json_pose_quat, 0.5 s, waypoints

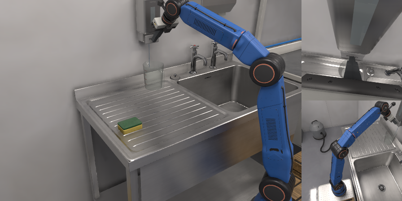R 500 -796 1184, 1 -71 -71, -100 -1 0, 0. Camera 1292 433 1550, -47 -76 -45, -85 53 -1
{"arm": {"position": [0.500, -0.796, 1.184], "rotation": [0.267, 0.657, -0.650, 0.273], "gripper": 0.000}}

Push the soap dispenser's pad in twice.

{"arm": {"position": [0.499, -0.798, 1.184], "rotation": [0.270, 0.656, -0.650, 0.275]}}
